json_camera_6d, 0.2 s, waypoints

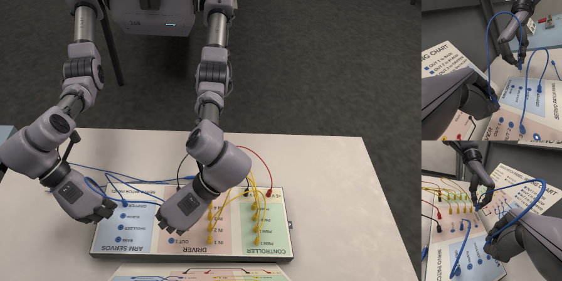R -249 155 703, 18 45 87, 70 56 -44, 3, tips 15 36 124, 21 56 126, 5 52 124, -11 49 122, -29 51 109. L -99 181 698, -28 47 84, 70 -50 51, 1, tips 15 -39 124, 22 -59 125, 5 -52 125, -11 -50 122, -29 -52 110. Base. Camera 839, 4 -61 -79
{"right": {"position": [-0.249, 0.155, 0.703], "rotation": [0.686, -0.695, 0.216, 0.704, 0.559, -0.438], "gripper": 0.003, "thumb": [0.015, 0.036, 0.124], "index": [0.021, 0.056, 0.126], "middle": [0.005, 0.052, 0.124], "ring": [-0.011, 0.049, 0.122], "little": [-0.029, 0.051, 0.109]}, "left": {"position": [-0.099, 0.181, 0.698], "rotation": [-0.656, -0.729, 0.193, 0.701, -0.496, 0.512], "gripper": 0.001, "thumb": [0.015, -0.039, 0.124], "index": [0.022, -0.059, 0.125], "middle": [0.005, -0.052, 0.125], "ring": [-0.011, -0.050, 0.122], "little": [-0.029, -0.052, 0.110]}, "base": [0.000, 0.000, 0.000]}

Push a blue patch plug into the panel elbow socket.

{"right": {"position": [-0.252, 0.175, 0.743], "rotation": [0.685, -0.695, 0.219, 0.705, 0.556, -0.440], "gripper": 0.000, "thumb": [0.017, 0.056, 0.117], "index": [0.020, 0.042, 0.121], "middle": [0.005, 0.049, 0.123], "ring": [-0.011, 0.048, 0.122], "little": [-0.029, 0.050, 0.109]}, "left": {"position": [-0.101, 0.201, 0.735], "rotation": [-0.654, -0.732, 0.193, 0.704, -0.494, 0.510], "gripper": 0.000, "thumb": [0.020, -0.060, 0.115], "index": [0.020, -0.038, 0.116], "middle": [0.005, -0.053, 0.125], "ring": [-0.011, -0.050, 0.122], "little": [-0.029, -0.051, 0.110]}, "base": [0.000, 0.000, 0.000]}
